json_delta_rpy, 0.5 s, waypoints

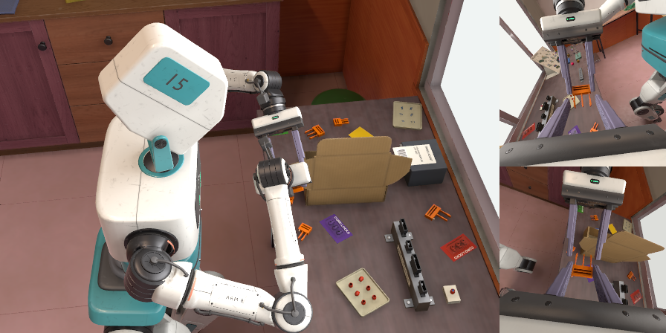R 376 96 1006, 23 53 -82, 95 5 30, 48. L 374 140 998, 20 -85 -49, -96 -6 -29, 61. Base. Camera 258 -986 2339, 1 65 -76, 100 -2 -1

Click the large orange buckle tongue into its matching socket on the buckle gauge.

{"right": {"position": {"x": 46.6, "y": -58.8, "z": 9.2}, "rotation": {"roll": -11.2, "pitch": -13.1, "yaw": 13.4}, "grip": 0.30}, "left": {"position": {"x": -13.1, "y": 55.2, "z": 60.2}, "rotation": {"roll": 0.0, "pitch": 0.1, "yaw": -0.1}, "grip": 0.48}}
